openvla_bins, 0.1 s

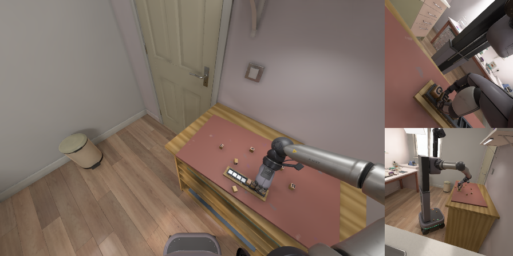R 277 248 560, 0 67 74, -60 60 -54, 7, tips 13 25 104, 14 52 105, 6 37 52, -8 36 47. Base. Head 0 48. Camera 1489, 0 -67 -74

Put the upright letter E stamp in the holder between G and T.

128 128 127 128 128 128 0 127 122 130 127 132 130 128 128 128 128 128 128 128 128 128 128 128
